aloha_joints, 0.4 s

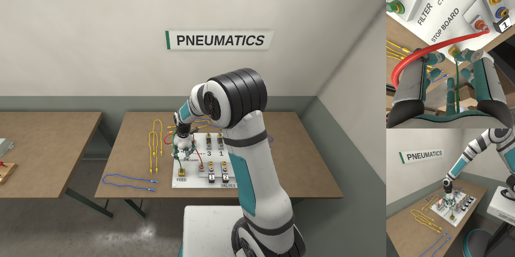R joints -27 35 110 9 41 -150, 474 245 171, -13 5 -99, -98 16 13, 53, tips 0 -32 146, 31 -10 147, 19 27 147, -22 31 146, -31 -10 146. Torso joints 841. Base. Camera 20 189 933, 64 0 -77, 0 -100 0
[-0.477, 0.605, 1.915, 0.161, 0.716, -2.622, 0.33, 0.000, -0.032, 0.146, 0.031, -0.010, 0.147, 0.019, 0.027, 0.147, -0.022, 0.031, 0.146, -0.031, -0.010, 0.146, 0.841, 0.000, 0.000, 0.000]

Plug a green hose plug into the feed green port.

[-0.460, 0.555, 1.872, 0.143, 0.810, -2.618, 0.32, 0.000, -0.033, 0.147, 0.031, -0.010, 0.146, 0.019, 0.027, 0.147, -0.020, 0.027, 0.147, -0.031, -0.010, 0.146, 0.842, 0.000, 0.000, 0.000]
